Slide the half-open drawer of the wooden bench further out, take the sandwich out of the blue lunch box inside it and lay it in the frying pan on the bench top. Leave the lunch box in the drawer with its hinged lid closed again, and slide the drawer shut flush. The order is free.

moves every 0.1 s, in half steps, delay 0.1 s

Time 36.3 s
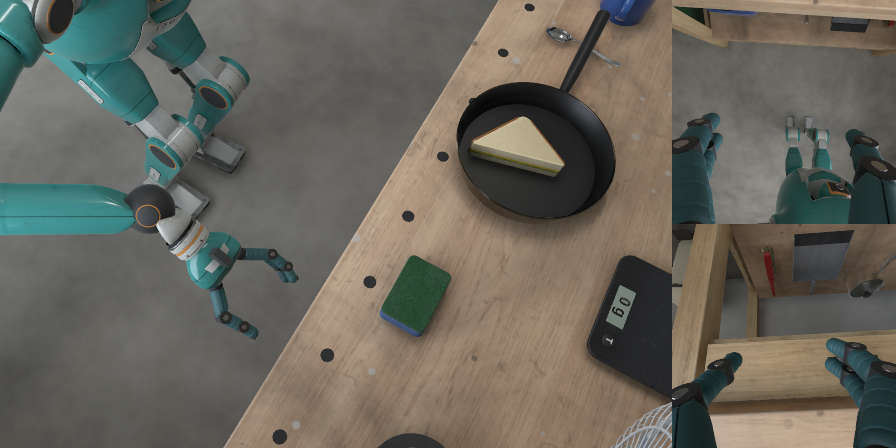C565 R485730323571557460549500587088t500447646i512552646m488552647e370682346 L533651467500600501450501413126t500575645i512426647m488426647e522622535

hold
hold
hold
hold
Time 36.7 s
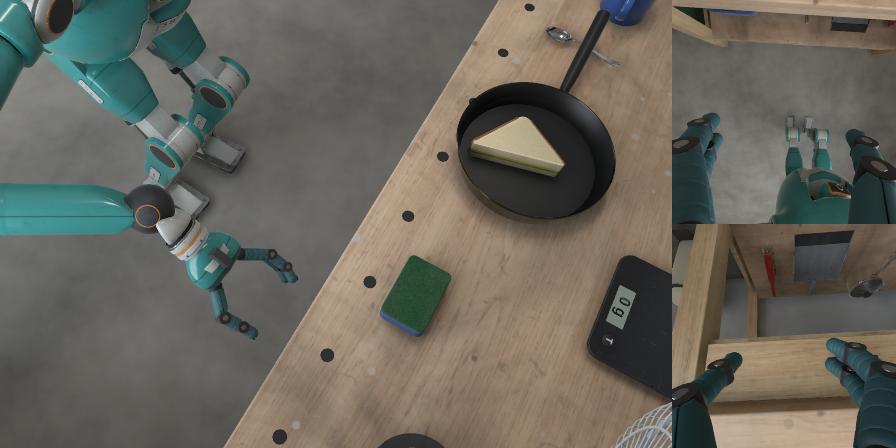C565 R484730323571558460549500587088t500447646i512552646m488552647e370682346 L533651467500600501450501413126t500575645i512426647m488426647e522622535

hold
hold
hold
hold
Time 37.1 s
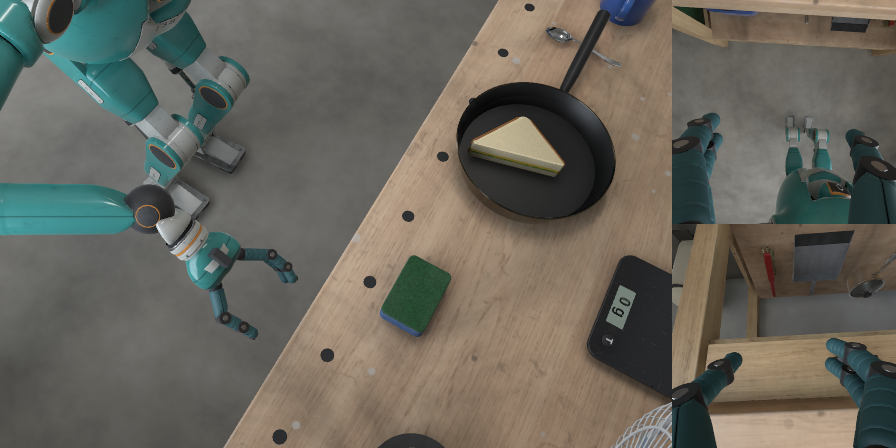C565 R484730323571558460549500587088t500447646i512552646m488552647e370682346 L533651467500600501450501413126t500575645i512426647m488426647e522622535

done
